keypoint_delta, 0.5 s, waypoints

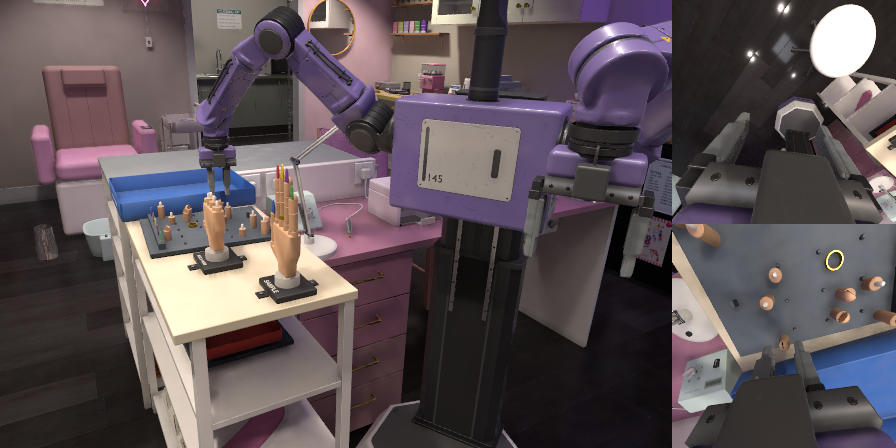R -319 399 1330, 1 100 -1, -94 1 -34, 30. L 293 230 537, 0 100 0, -86 0 51, 94. Base. Camera 475, 1 35 94, 100 -2 0

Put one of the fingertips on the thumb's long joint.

R500540500499501502499500503 L500500499 B500500500
